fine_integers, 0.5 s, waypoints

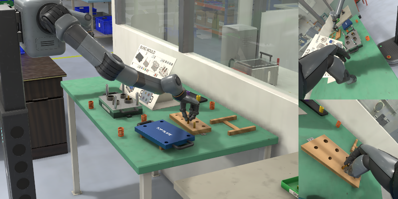R 652 -305 53, 1 0 -100, 100 6 1, 1, tips 16 36 123, 24 56 125, 6 51 122, -13 40 64. L 416 421 192, 0 0 -100, -27 96 0, 61, tips 17 -8 124, 27 -85 125, 6 -86 125, -13 -40 67. Base. Camera -330 -2001 828, 39 86 -33, 91 -42 -1
65191,-30494,5259,21534,22756,85,90,1613,3588,12272,2424,5567,12545,560,5087,12245,-1318,4039,6377,41649,42098,19202,4200,-31083,39,6085,1691,-811,12353,2705,-8526,12510,560,-8566,12506,-1311,-4035,6667,0,0,0

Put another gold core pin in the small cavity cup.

65217,-30474,6086,21535,22757,79,0,1892,4483,12071,2324,4463,12142,560,4913,12154,-1324,4094,5827,41643,42097,19202,4200,-31083,38,6074,1701,-820,12356,2712,-8543,12510,560,-8561,12510,-1322,-4044,6618,-1,0,-1
